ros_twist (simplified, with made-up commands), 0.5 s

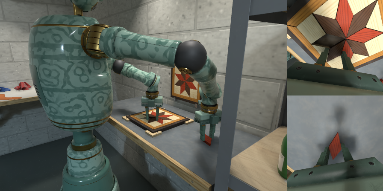R 417 -437 881, 0 0 -100, 96 -27 0, 38. L 340 -143 893, 0 0 -100, 70 -71 0, 42. Base. Camera -226 -869 1275, 55 79 -26, 81 -58 -2

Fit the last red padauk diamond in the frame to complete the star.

right_twist: {linear: {x: -0.001, y: 0.001, z: 0.017}, angular: {x: 0.00, y: 0.00, z: 0.00}}
right_gripper: {position: 0.036}
left_twist: {linear: {x: 0.001, y: 0.001, z: 0.011}, angular: {x: 0.00, y: 0.00, z: 0.00}}
left_gripper: {position: 0.042}
cmd_vel: {linear: {x: 0.000, y: 0.000}, angular: {z: 0.000}}
